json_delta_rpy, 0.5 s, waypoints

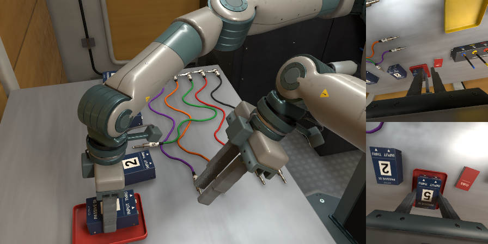R 833 -29 42, 13 -2 -99, 13 99 0, 65. L 661 67 142, 55 -12 -83, 22 98 0, 26. Camera 838 404 610, -29 -72 -63, -93 37 0

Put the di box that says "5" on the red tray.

{"right": {"position": {"x": -0.3, "y": -1.5, "z": -11.9}, "rotation": {"roll": 0.3, "pitch": -0.2, "yaw": 0.5}, "grip": 0.43}, "left": {"position": {"x": -0.1, "y": 0.2, "z": 0.1}, "rotation": {"roll": 0.1, "pitch": -0.1, "yaw": 0.0}}}
